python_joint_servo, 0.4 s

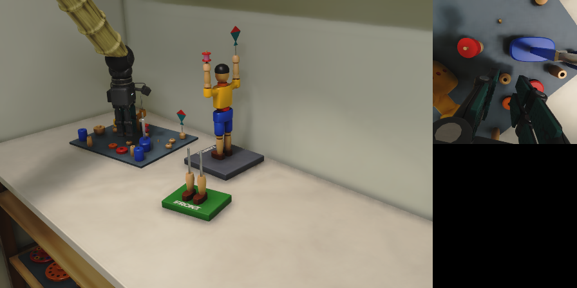R joints 126 -5 6 84 -3 -43 76, 855 -120 64, -1 0 -100, -92 -39 1, 28. Torso joints 580. Base. Camera -172 -1106 598, 78 49 -39, 52 -85 -3
arm.servo_j([2.203, -0.084, 0.102, 1.458, -0.050, -0.753, 1.333])
arm.gripper.move(0.028)
torso.move(0.580)
base.move(0.000, 0.000, 0.000)

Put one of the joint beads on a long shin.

arm.servo_j([2.188, -0.084, 0.100, 1.459, -0.049, -0.732, 1.331])
